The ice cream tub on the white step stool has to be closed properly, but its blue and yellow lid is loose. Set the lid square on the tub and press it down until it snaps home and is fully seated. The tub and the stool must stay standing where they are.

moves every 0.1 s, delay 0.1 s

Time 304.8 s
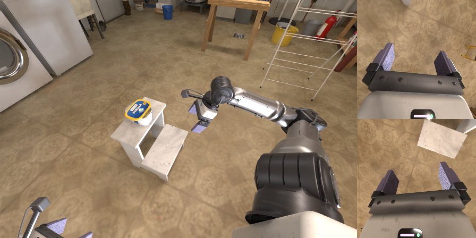C551 R518630351454589494493503600094e615614334 L431636257532585541593481468094e421618159

hold
B500499503
B500497512
B500494525
B500491539
B500487551
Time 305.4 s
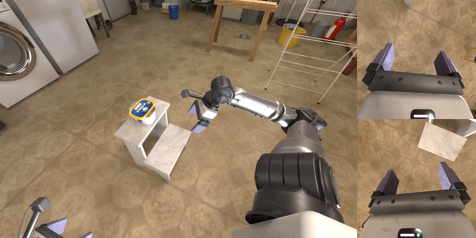C551 R518630351454589494493503600094e617614332 L431636257532585541593481468094e420618161

B499485561
B498482569
B498481574
B497480579
B495480581
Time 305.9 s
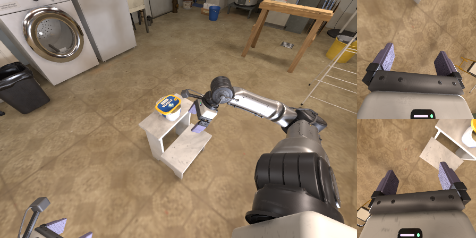C551 R518630351454589494493503600094e618614330 L431636257532585542593481468094e419618162

B494480580
B493481577
B493483572
B493486565
B493488557
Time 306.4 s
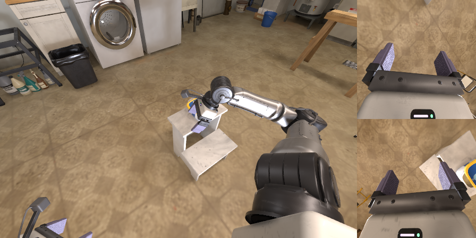C551 R518630351454589494493503600094e615614334 L431636257532585542593481468094e421618159

B494491546
B495493534
B497496521
hold
hold
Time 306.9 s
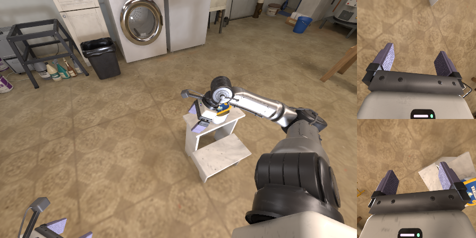C551 R518630351454589494493503600094e615614334 L431636257532585542593481468094e421618159

hold
hold
R499499501500500501460
R496496507500503504460
R491491514500506509460
R487485522501509515500
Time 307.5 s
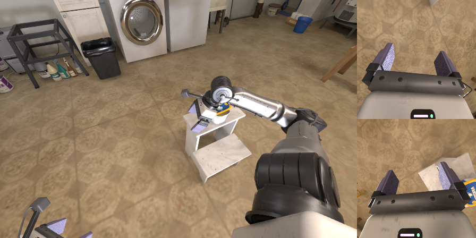C551 R517629353451587495496503600093e615615333 L431636257532585541593481468094e421618159

R484480529501511520460
R485474535502513523460
R487470538502514524464
R491467539502515525500
R494466539501515525500
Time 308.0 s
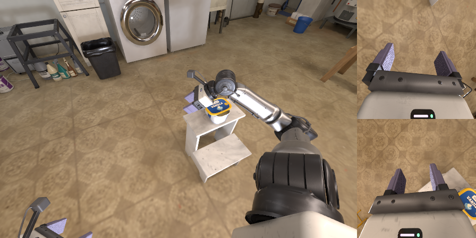C551 R510615371421559513519503598043e610626330 L431636257532585541593481468094e421618159

R498465540501515525500
R502465540502515524500e485517497
R507465540502515524500
R511465539502515524500
R515466539502515524500
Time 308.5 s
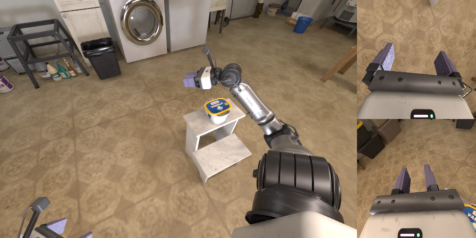C551 R511599390410525535538513591034e601635328 L431636257532585542593481468094e421618159

R518467538502515524500
R522470537501515525500
R526473536501516525500
R529476535501516524500
R531478534501517524500
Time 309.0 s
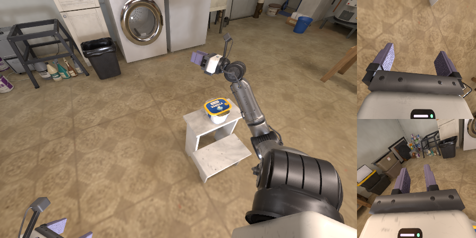C551 R524582411422482561553533578034e588644328 L431636257532585541593481468094e421618159

R534483532501517524500
R536487530501517524500
R537493527500517524500
R538498526500518525500
R538505523499519524500
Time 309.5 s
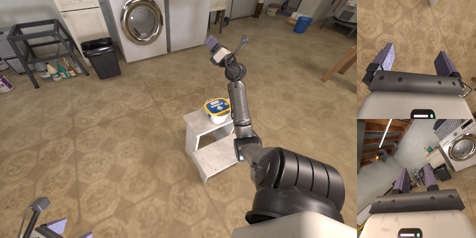C551 R542576426458455579555556562034e568650328 L431636257532585541593481468094e421618159

R537510520499519524500
R535517517498519524500
R532524514497519524500
R528531510497520523500
R524537507496520522500
